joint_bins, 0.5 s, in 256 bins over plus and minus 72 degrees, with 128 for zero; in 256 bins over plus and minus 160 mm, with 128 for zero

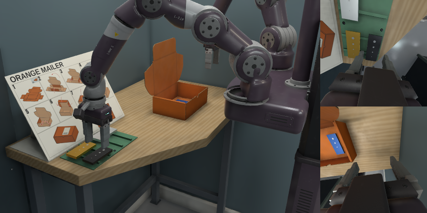R joints 29 22 16 109 0 33 -30, 379 -362 162, 0 0 -100, 2 -100 0, 94. L joints 27 51 4 92 0 32 -119, 465 396 72, 1 0 -100, -100 2 -1, 56. Torso joints 780. Base. Camera -168 1107 582, 45 -80 -39, -87 -50 1

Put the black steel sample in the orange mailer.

128 128 128 128 128 128 128 255 127 137 131 122 128 122 129 153 128 128 128 128
